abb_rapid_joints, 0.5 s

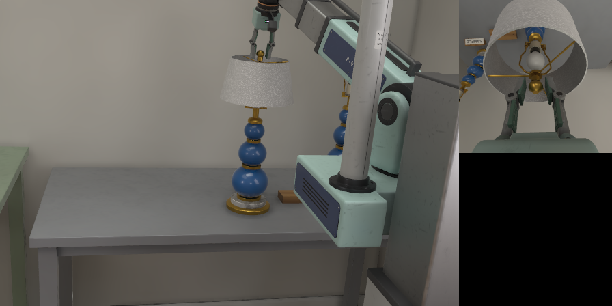R joints -18 113 92 92 -5 -97 17, 678 186 1224, 28 0 -96, 0 100 0, 35. Torso joints 706. Base. Camera -983 609 1412, 94 -20 -29, -18 -98 7
MoveAbsJ [-18.4,112.5,92.2,92.1,-5.3,-97.2,16.8], vmax, fine, tool0;
g_MoveTo 34.8;
Set_torso [705.6];
Set_base [0.0,0.0,0.0];

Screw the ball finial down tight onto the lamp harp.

MoveAbsJ [-16.5,111.5,123.3,123.3,0.0,-111.3,12.9], vmax, fine, tool0;
g_MoveTo 0.0;
Set_base [0.0,0.2,0.0];
